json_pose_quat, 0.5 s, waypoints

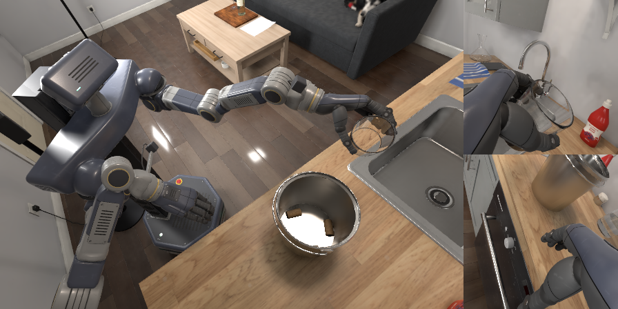R 363 -227 100, 0 0 -100, 100 0 0, 96, tips 15 -12 123, 21 106 124, 4 106 125, -13 107 122, -28 104 102. L 792 -85 290, 54 -68 -50, -84 -42 -33, 69, tips 15 -7 125, 21 -90 126, 4 -91 125, -12 -90 121, -28 -91 108. Camera 609 -433 728, -21 52 -83, 97 19 -13
{"right": {"position": [0.363, -0.227, 0.100], "rotation": [0.001, -0.707, -0.707, 0.000], "gripper": 0.096, "thumb": [0.015, -0.012, 0.123], "index": [0.021, 0.106, 0.124], "middle": [0.004, 0.106, 0.125], "ring": [-0.013, 0.107, 0.122], "little": [-0.028, 0.104, 0.102]}, "left": {"position": [0.792, -0.085, 0.290], "rotation": [0.125, 0.691, -0.522, 0.484], "gripper": 0.069, "thumb": [0.015, -0.007, 0.125], "index": [0.021, -0.090, 0.126], "middle": [0.004, -0.091, 0.125], "ring": [-0.012, -0.090, 0.121], "little": [-0.028, -0.091, 0.108]}}

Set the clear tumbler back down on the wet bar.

{"right": {"rotation": [0.000, -0.707, -0.707, 0.000]}, "left": {"position": [0.841, -0.069, 0.140], "rotation": [0.257, 0.718, -0.335, 0.554], "gripper": 0.054, "thumb": [0.017, -0.027, 0.124], "index": [0.020, -0.080, 0.127], "middle": [0.004, -0.089, 0.126], "ring": [-0.012, -0.087, 0.121]}}
